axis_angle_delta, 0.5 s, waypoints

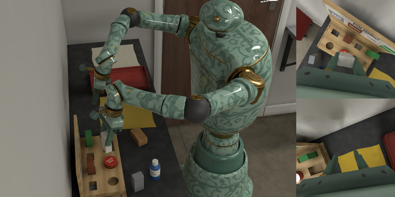R 605 -121 982, 29 -10 -95, -29 -96 1, 50. L 629 180 1015, 28 6 -96, 16 -99 -1, 40. Base. Camera 819 1217 2047, -26 -74 -63, -95 33 0

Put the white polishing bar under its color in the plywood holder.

right position: 0.0 0.0 0.0
left position: 5.1 -5.5 -4.1; rotation: -0.02 -0.03 -1.00 16.5; gripper: 3.4
base: 0.0 0.0 0.0
